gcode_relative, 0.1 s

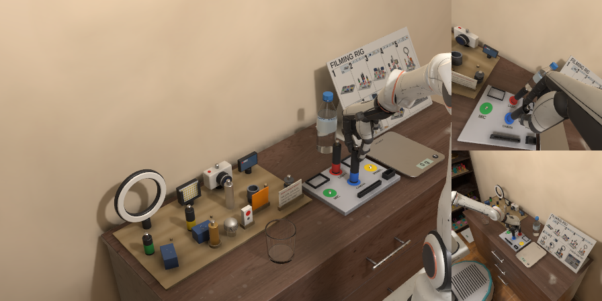R 544 -264 932, 1 0 -100, 97 -25 1, 9, tips 19 45 177, 24 87 178, 10 63 99, -14 59 88, -31 57 80. Base. Camera -320 829 1862, 67 -49 -55, -62 -78 -7

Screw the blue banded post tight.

G91 G1 X0.0 Y0.0 Z0.0 A0.0 B0.0 C0.0 S8.9
M100 (thumb) -1.2 -6.6 1.1
M100 (index) -0.8 6.8 1.2
